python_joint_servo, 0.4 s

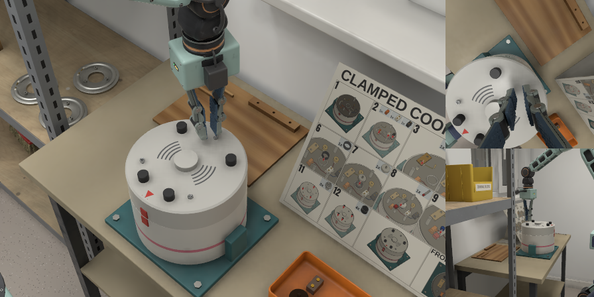R joints -9 23 -10 100 5 57 102, 513 4 940, 0 0 -100, 97 -26 0, 15. Torso joints 288. Base. Camera 43 -602 1754, 42 51 -75, 76 -65 -2
arm.servo_j([-0.150, 0.400, -0.177, 1.753, 0.080, 0.993, 1.776])
arm.gripper.move(0.015)
torso.move(0.288)
base.move(0.000, 0.000, 0.000)

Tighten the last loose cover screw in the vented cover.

arm.servo_j([-0.047, 0.323, -0.020, 1.838, -0.002, 0.977, 0.986])
